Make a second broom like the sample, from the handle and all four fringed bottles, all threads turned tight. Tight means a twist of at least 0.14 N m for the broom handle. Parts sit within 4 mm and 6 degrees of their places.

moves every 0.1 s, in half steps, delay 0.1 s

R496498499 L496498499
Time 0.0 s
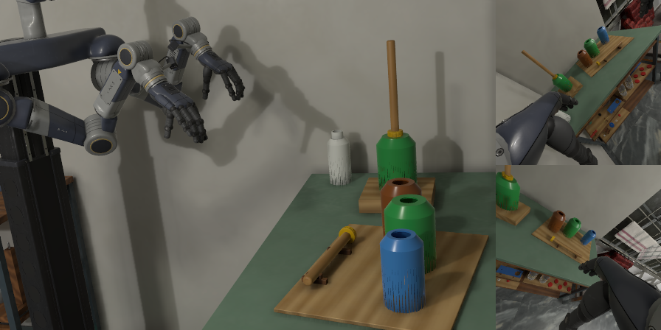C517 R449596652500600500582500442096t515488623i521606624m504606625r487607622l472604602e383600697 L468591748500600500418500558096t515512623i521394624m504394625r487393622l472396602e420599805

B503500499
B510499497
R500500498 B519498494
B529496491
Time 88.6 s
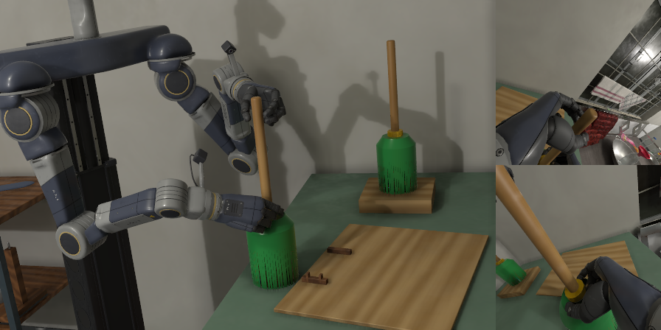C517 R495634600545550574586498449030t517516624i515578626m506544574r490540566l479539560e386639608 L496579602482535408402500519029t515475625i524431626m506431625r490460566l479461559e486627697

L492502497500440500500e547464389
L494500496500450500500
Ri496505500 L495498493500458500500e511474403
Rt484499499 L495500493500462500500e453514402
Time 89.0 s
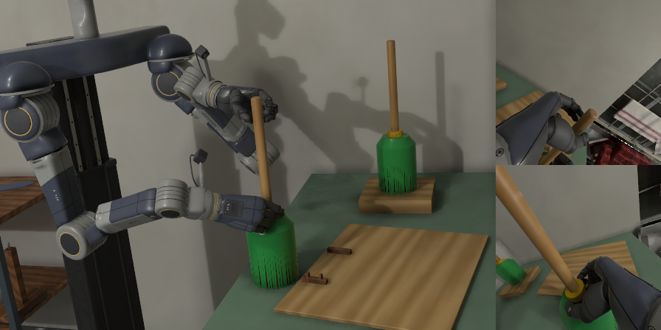C517 R496634600545550574586498449030t517516624i515578625m506544574r490540566l479539560e386639608 L496578602525533409404500474029t515475625i524431626m506431625r490460566l479461559e493620672

L495502493503464501500e400546408
L495506493503462501500e383548421
L495506493503458501500e388532432
L495506493503454501500e395516440
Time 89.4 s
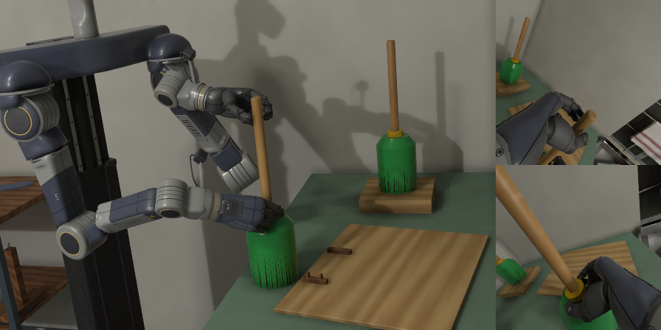C517 R495634600545550574586498449030t517516625i515578625m506544574r490540566l479539560e386639608 L495578602549533419415499448029t515475625i524431626m506431625r490460566l479461559e471629654

Ri496504500 L495504493502452499500e405504449
Rt484498498 L497504493502454499500e416498456
L497502493502456499500e426490458
L498502494500468500500e448490471
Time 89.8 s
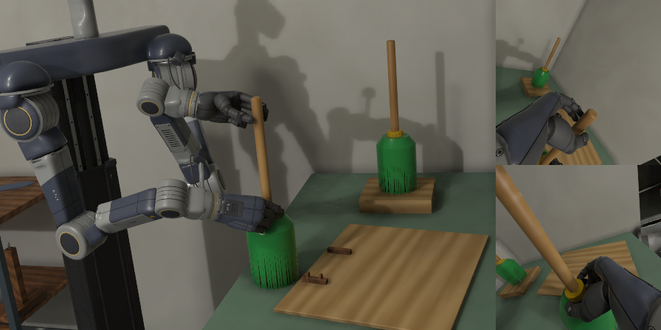C517 R495634600545550574586498449030t517516625i515578625m506544574r490540566l479539560e386639608 L495578601573534441438500422029t515475625i524431626m506431625r490460566l479461559e452628644

L499502498500486500500
hold
hold
Lt500499500i500502500m500501500
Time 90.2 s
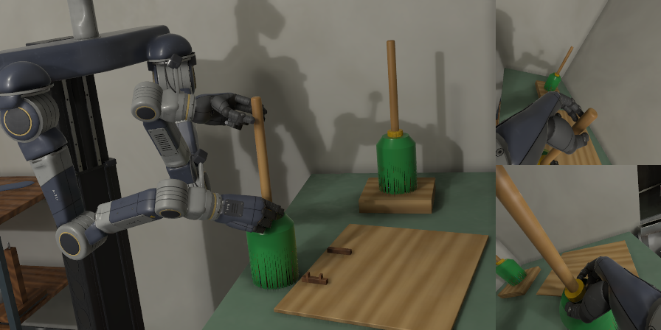C517 R496634600545550574586498449030t517516624i515578625m506544574r490540566l479539560e386639609 L494578601579534450446501416029t515475625i524431626m506431625r490460566l479461559e449628643

L504500500t500494500i500506500m500505500
Ri496504501 L504500500500502500500i500506500e489504504
L504502500500504500500t500495500i500506500m500505500e483506505
L503502501500504500500t500500499i500502500e485506506
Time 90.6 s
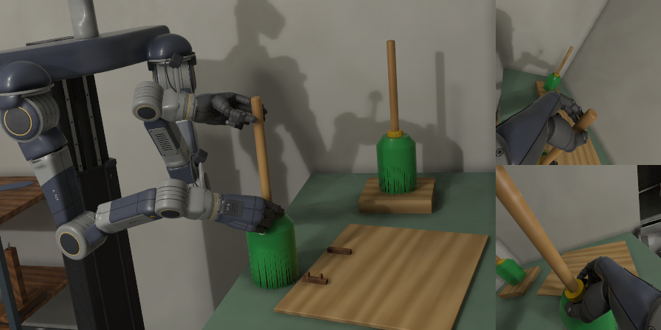C517 R496633600545550574586498449030t517515624i515577626m506544574r490540566l479539560e386639609 L495578601579534449445500416020t515471625i524436626m506435626r490460566l479461559e447628643

Ri496505500 L503502501500504500500t501488497i499507498m500505498r500500499e489504504
Lt502476491i498513495m500510495r500500497l501499498e489502504
Ri496505499 L502502499500504500500t504467486i497517493m499514493
L502500499500506500500r500500497l501499497e485504506
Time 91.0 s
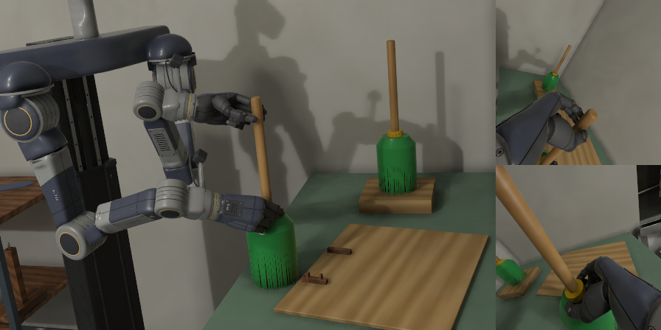C517 R496633600546550574586498448030t517515624i515577626m506544574r490540566l479539560e386639609 L495578601577534447443500418017t515469624i524438626m506437625r490460564l479461558e445629645

L503500503501520502500t503469487i497517494m499514494r500500497e475512518
L505502507501536502500r500500497l500500498
L510504509500558500500r500500497l500500498
Ri496505500 L514504509500574500500
